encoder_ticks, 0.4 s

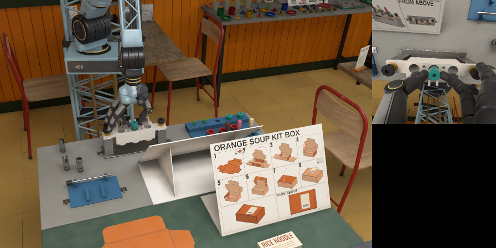R joints -43 26 -21 130 17 28 83, 501 191 933, -1 -2 -100, 25 -97 2, 24, tips 0 -25 176, 30 104 171, 0 23 178, -30 104 172. Torso joints 527. Base. Camera 1815 248 1786, -83 10 -55, 9 99 3
1562,2339,1804,3525,2247,2367,2991,24,0,-25,176,30,104,171,0,23,178,-30,104,172,527,0,0,2048

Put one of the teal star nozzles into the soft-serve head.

1566,2346,1809,3528,2252,2355,2987,9,0,-21,175,30,103,172,0,17,176,-30,103,172,527,0,0,2048
